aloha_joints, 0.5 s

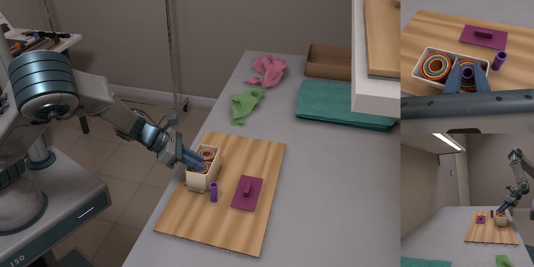R joints -8 43 64 137 -132 57 -53, 346 414 91, 58 52 -62, 68 -74 1, 21. Torso joints 481. Camera 877 -156 761, -55 60 -59, 76 65 -4
[-0.142, 0.744, 1.120, 2.400, -2.309, 0.997, -0.926, 0.19, 0.481]

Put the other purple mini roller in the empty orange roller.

[-0.140, 0.739, 1.123, 2.399, -2.303, 0.992, -0.929, 0.33, 0.481]
